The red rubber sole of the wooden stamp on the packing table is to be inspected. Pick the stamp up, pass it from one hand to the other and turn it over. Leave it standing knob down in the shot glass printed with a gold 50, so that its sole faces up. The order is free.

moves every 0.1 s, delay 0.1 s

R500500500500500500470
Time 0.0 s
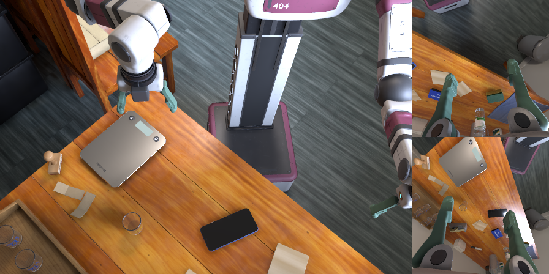C562 R469686366500600500600500505100e435651415 L617726319500600500600500505100e611686378

R496503500499502501500
R489508500498506501500
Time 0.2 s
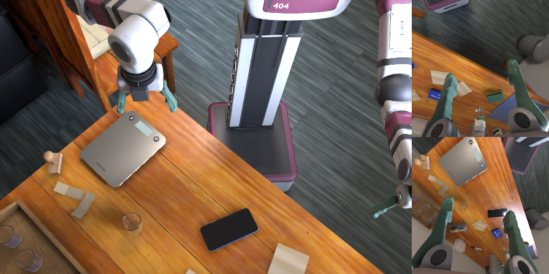C562 R468686365500600500600500505100e435651415 L617726319500600500600500505100e611686378

R482513501498510502500
R477517501497512503500
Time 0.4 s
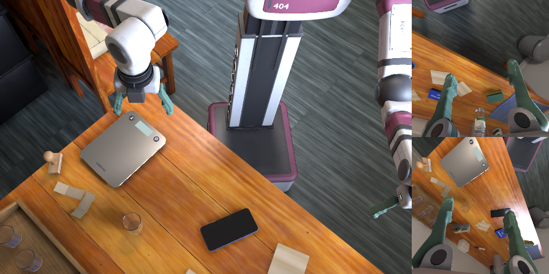C562 R465689365499600499600501499098e435649417 L617726319500600500600500505100e611686378

R473520501496513504500
R471521500496514504500
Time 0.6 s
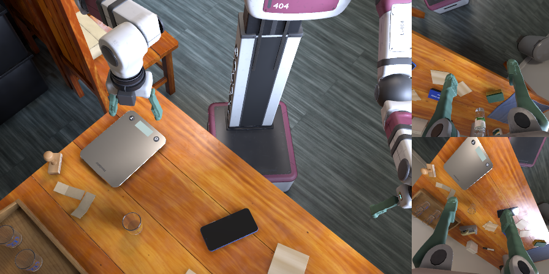C562 R458694366495600496599504486079e433643424 L616726319500600500600500505100e611686378

R469522500495515504500
R465524500495517504500
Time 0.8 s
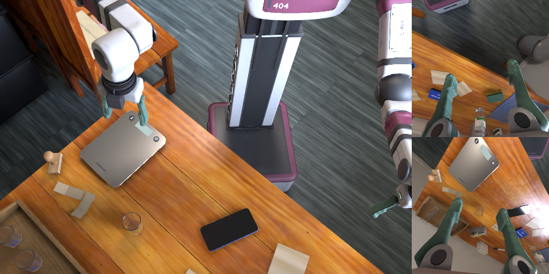C562 R451699366492599494597506475070e434638427 L616726319500600500600500505100e611686378

R461527500495519504500
R455531500494521505500
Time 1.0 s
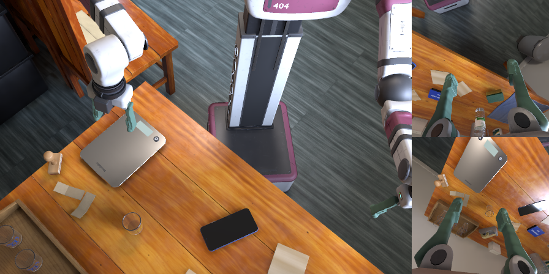C562 R445703366489599492593507465070e434636429 L617726319500600500600500505100e611686378

R452532501494521506500
R454532501494521506500
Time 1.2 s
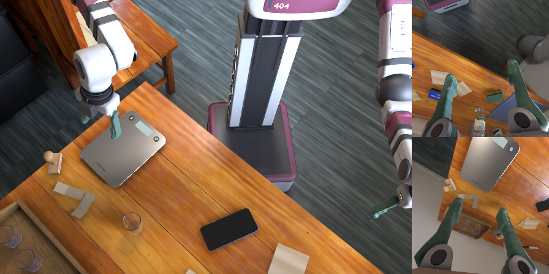C562 R435710366484598490586509450070e433642431 L617726319500600500600500505100e611686378

R456532501494522506500
R455533501494523506500
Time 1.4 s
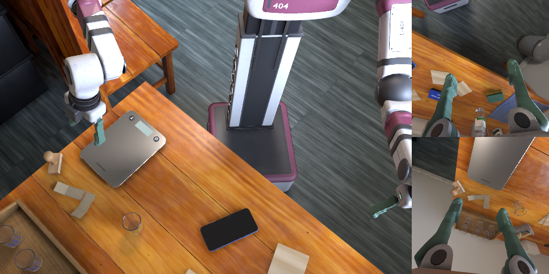C562 R425717366479597489577509437070e433654434 L616726319500600500600500505100e611686378

R455534501493524506500
R457535501493525507500
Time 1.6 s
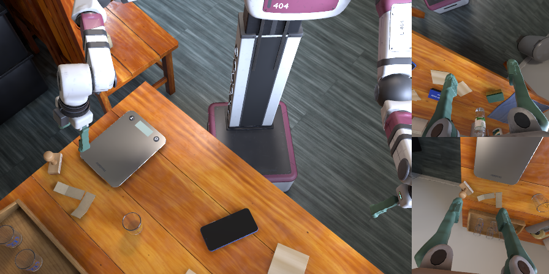C562 R415725366473596488564509424070e434665434 L616726319500600500600500505100e611686378

R461534501493525507500
R468531501494524506500
